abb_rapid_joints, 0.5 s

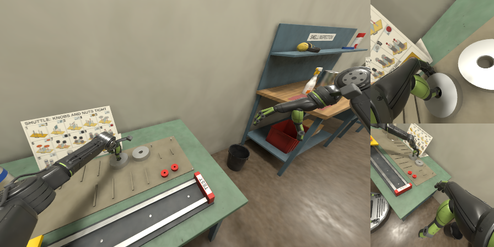R joints 75 60 -41 80 107 -98 -22, 474 -335 338, -18 17 -97, 64 77 1, 96, tips 15 -23 116, 21 117 117, 4 117 119, -13 118 115, -29 114 95. L joints 61 42 -66 56 44 -58 44, 631 414 21, -10 4 -99, -91 -41 7, 34, tips 16 -23 124, 24 -72 125, 6 -72 125, -10 -40 62, -21 -40 56. Torso joints 400. Base. Head 0 34. Camera 112 0 621, 82 0 -57, 0 -100 0
T_ROB_R: MoveAbsJ [75.4,60.4,-40.8,80.4,107.0,-97.6,-21.7], vmax, fine, tool0;
T_ROB_R: g_MoveTo 96.0;
T_ROB_R: Set_thumb [15.2,-23.1,116.4];
T_ROB_R: Set_index [21.1,117.0,117.3];
T_ROB_R: Set_middle [3.8,117.4,118.5];
T_ROB_R: Set_ring [-12.8,117.9,114.7];
T_ROB_R: Set_little [-28.6,114.2,95.0];
T_ROB_L: MoveAbsJ [60.8,41.7,-66.2,56.3,44.4,-58.3,43.8], vmax, fine, tool0;
T_ROB_L: g_MoveTo 34.3;
T_ROB_L: Set_thumb [15.5,-22.5,124.0];
T_ROB_L: Set_index [24.0,-72.0,125.3];
T_ROB_L: Set_middle [6.0,-71.6,125.1];
T_ROB_L: Set_ring [-10.1,-39.9,62.2];
T_ROB_L: Set_little [-21.1,-39.9,55.5];
Set_torso [400.0];
Set_base [0.0,0.0,0.0];
Set_head [0.1,34.4];

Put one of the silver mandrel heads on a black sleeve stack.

T_ROB_R: MoveAbsJ [74.3,60.8,-40.5,82.8,107.3,-95.7,-18.9], vmax, fine, tool0;
T_ROB_R: Set_thumb [14.5,-24.0,116.2];
T_ROB_R: Set_index [21.1,118.0,117.3];
T_ROB_R: Set_middle [3.7,118.0,118.2];
T_ROB_R: Set_ring [-12.8,118.9,114.7];
T_ROB_R: Set_little [-28.6,115.2,94.0];
T_ROB_L: MoveAbsJ [61.5,42.4,-65.8,57.8,44.8,-60.0,43.6], vmax, fine, tool0;
T_ROB_L: g_MoveTo 19.7;
T_ROB_L: Set_thumb [18.5,-57.5,110.9];
T_ROB_L: Set_index [21.6,-52.3,120.3];
T_ROB_L: Set_middle [6.0,-53.7,118.0];
T_ROB_L: Set_ring [-10.0,-40.9,57.7];
T_ROB_L: Set_little [-21.1,-40.1,52.9];
Set_base [0.0,0.2,0.0];
Set_head [0.2,34.4];
